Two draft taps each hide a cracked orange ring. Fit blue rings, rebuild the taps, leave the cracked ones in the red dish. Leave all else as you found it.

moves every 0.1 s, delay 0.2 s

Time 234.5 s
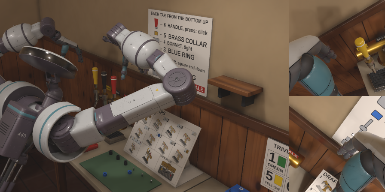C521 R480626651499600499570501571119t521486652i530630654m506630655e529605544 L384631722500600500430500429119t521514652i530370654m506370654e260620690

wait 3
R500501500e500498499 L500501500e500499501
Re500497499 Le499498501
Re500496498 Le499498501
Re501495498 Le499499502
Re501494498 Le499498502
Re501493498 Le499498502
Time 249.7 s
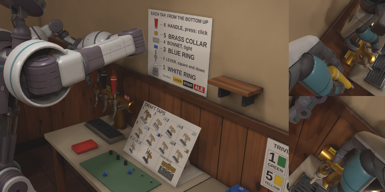C521 R420662718498600496566505575053t521521653i534595655m509595654e481584617 L386635742500600500400500491020t521465653i534425655m509425654e270627693

R499524502501497500500t500504500i500496500m500497500 L466497521500502501500
R500521499t500505500i500495500m500495500 L476498514500502501500
R500515499t500505500i500494500 L486499508
R500508499t500505500i500495500m500495500 L494500504
R500502500t500503500i500498500m500499500
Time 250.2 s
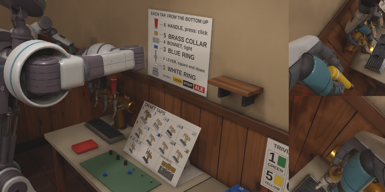C521 R420675722497600495561505579046t522525653i534591655m509591654e480598617 L368634752501600500400501495020t521465653i534425655m509425654e263624689

Rt500511498i499495499m500495499
Rt500502500i500497500m500498500
Rt500499500i500495500m500495500
Ri501496500
Ri500498500m500496500
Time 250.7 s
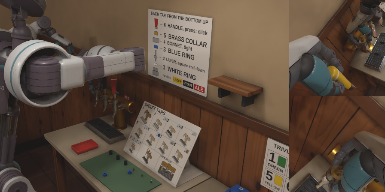C521 R420676722497600496561505579035t522530653i533585654m509586654e481598617 L367634753500600500400500495020t521465653i534425655m509425654e263623689

Ri500501500m500496500
Rm500496500
Rt500503500i500498500m501500500 Lt504476493i497515495
Rt501516497i499491498m500495498
Rt502528492i498485496m499489495
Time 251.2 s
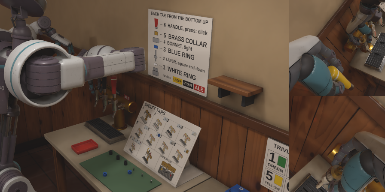C521 R420676722497600496561505579034t522528653i534584655m509581654e481598617 L367634753500600500400500495020t521465653i534425655m509425654e263623689

Rt503530491i498484495m499487495
Rt503530491i498483495m499487495
hold
Rt503527492i498485496m500489496
Rt502522494i498488497m500492497 Lt504477493m500509496
Rt502521494
Rt502520494i498489497
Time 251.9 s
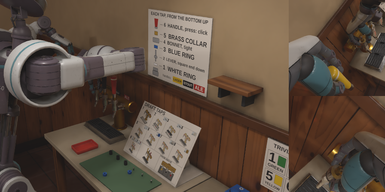C521 R420676722497600496561505579028t521532653i534582655m509579654e481598617 L367634753500600500400500495020t522466653i534425655m509426654e263623689

Rt502519495m500493497
R500500499
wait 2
R499499500500495500500t502520495i498488497
R498499500500489500500
R498499500500478500500e512496490
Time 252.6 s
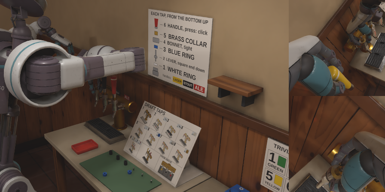C521 R420676722498600496559505581028t522532653i534582655m509579654e481598616 L367634753500600500400500495020t523466653i534425655m509426654e263623689

R498499500500468501500
R498500500500461501500t502518496i499488497e518494483
R498500499500459501500t502521494i498487496m499491497e515487487
R498500499500461500500t502519495i498488497m500492497e510480492
R498500499500465501500t502517496i498489497m500493498
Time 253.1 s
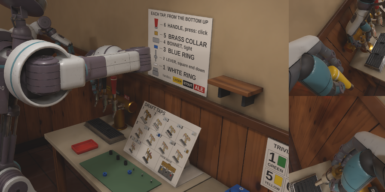C521 R420676722501600495505505600028t521533653i534582655m509580654e489594610 L368634753500600500400500495020t523466653i534425655m509426654e263623689

R499499499499468501500t502514496i499490497m500494498
R499500499499470501500t503512498i499491498m500495499
R499500499499470501500t503511498i499492498e499514500
R499500498499470501500
R499500498499470500500t502510498e493536502
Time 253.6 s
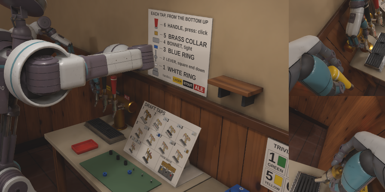C521 R420676722504600496447505585029t521532653i534582655m509580654e490595609 L368634753500600500400500495020t523466653i534425655m509426654e263623689

R500500498499469500500t502509498i499493498m500496498e488545504
R500500498499469500500
R500500498499478500500t502508498
R500500498t502509498m500496499
R500500498499498500500t502511498i499491498m500495499
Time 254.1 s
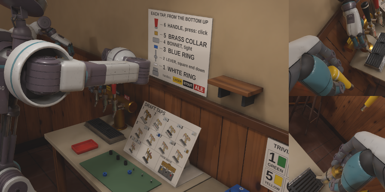C521 R419676723504600499412505547029t521532653i534583655m509580654e485610611 L367634753500600500400500495020t523466653i534425655m509426654e263623689

Rt502513497
Rm500494498
R500500499499500499500t502510498i499492498m500495498
R495500507497500495500t501504499i499497499m500498499
R489500517494501491500t500499500i499500500m500501500
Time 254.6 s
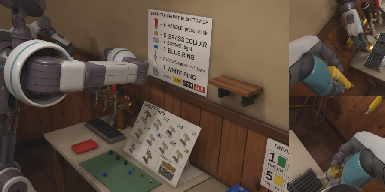C521 R419676723504600498411505546029t521532653i534583655m509580654e484611612 L367634753500600500400500495020t523466653i534425655m509426654e263623689

R485500523495501492500i500502501
R483501523t499504499i501503500m500503501
R480501513500500498500i501503500m500502500
R478501500t503506499i500503499m500503500e492496506
R481500488t505504500i500503500m500503500e503495499
